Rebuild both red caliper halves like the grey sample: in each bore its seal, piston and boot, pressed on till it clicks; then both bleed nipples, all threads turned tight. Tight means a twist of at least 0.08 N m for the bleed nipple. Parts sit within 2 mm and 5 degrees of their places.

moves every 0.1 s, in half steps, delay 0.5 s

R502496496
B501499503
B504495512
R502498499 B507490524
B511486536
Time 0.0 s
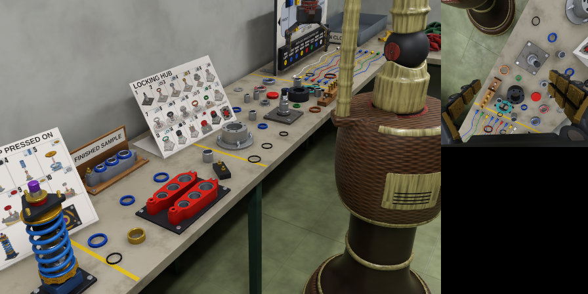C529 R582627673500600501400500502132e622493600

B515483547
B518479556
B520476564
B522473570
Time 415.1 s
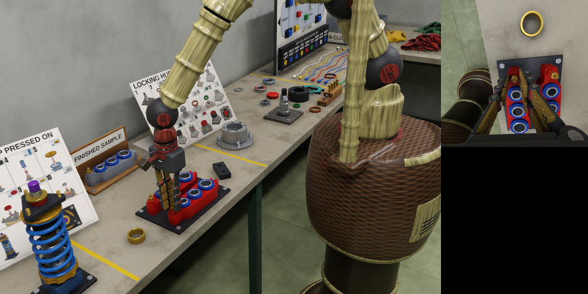C529 R459679496498600500410498544022e527529512

R503496501500392500500
R503496501500392500500
R504496500501394502500
R504496500501394502500
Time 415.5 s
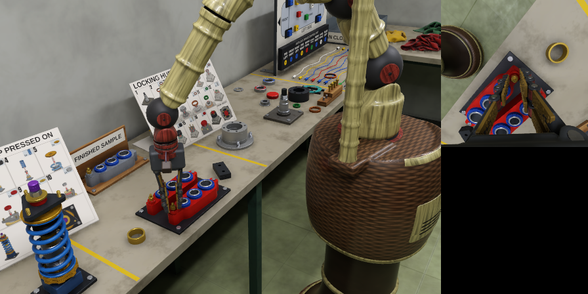C529 R459679496499600500406499465022e526529512

R503496501500394500500
R502496499502392499500
R502498499502392499500
R503496501500394500500
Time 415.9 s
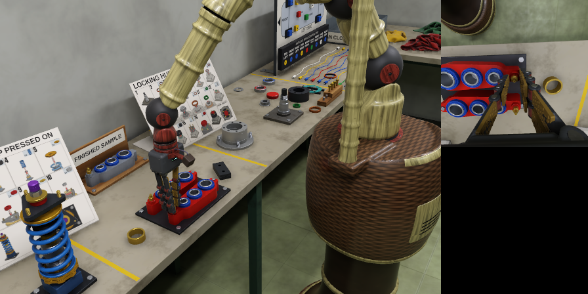C529 R458679496499600500460500408022e527529512

R503496501500394500500
R503496501501392502500
R503496501501392502500
R503496501500394500500
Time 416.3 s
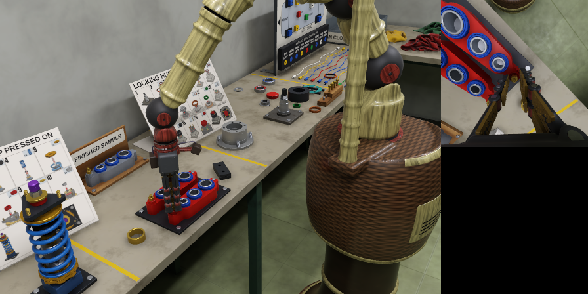C529 R459679496499600500539501408022e526529512

R502496499502394499500
R502496499500394500500
R502496499500392500500
R503496501501392502500
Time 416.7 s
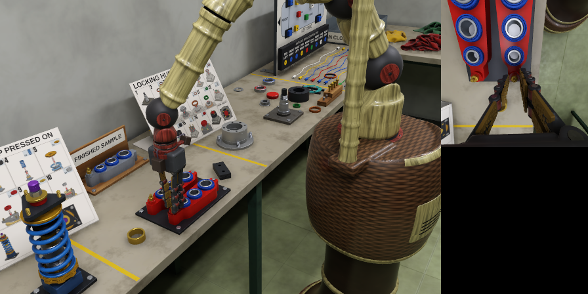C529 R459679496499600500593501464022e527529512

R504496500501400502500
R504496500500438500500
hold
hold
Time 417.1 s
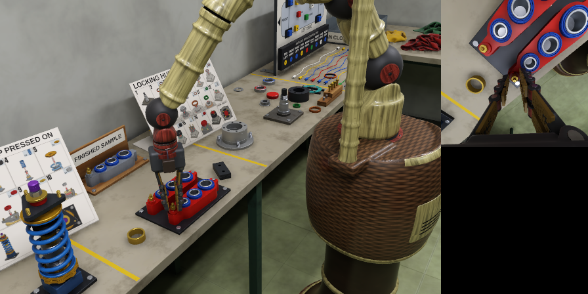C529 R458679496499600500591501542022e526529512

R503496501500500500486
R503496501
hold
hold
